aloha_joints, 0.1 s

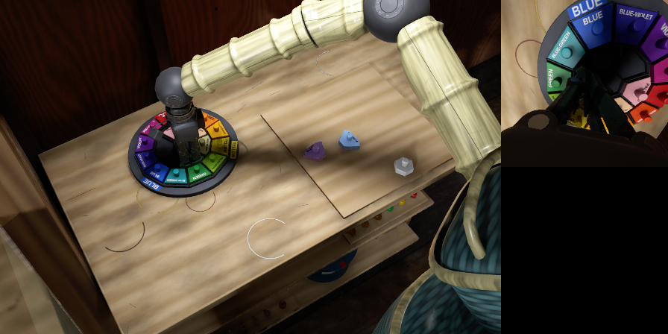R joints 118 13 46 84 -54 -60 -20, 829 2 56, 0 0 -100, 94 -34 0, 10. Torso joints 447. Base. Camera 37 392 1188, 47 -34 -81, -63 -78 -4
[2.055, 0.219, 0.795, 1.468, -0.945, -1.052, -0.342, 0.09, 0.447, 0.000, 0.000, 0.000]

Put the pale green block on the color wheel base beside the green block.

[2.053, 0.218, 0.793, 1.468, -0.947, -1.048, -0.341, 0.00, 0.447, 0.000, 0.000, 0.000]
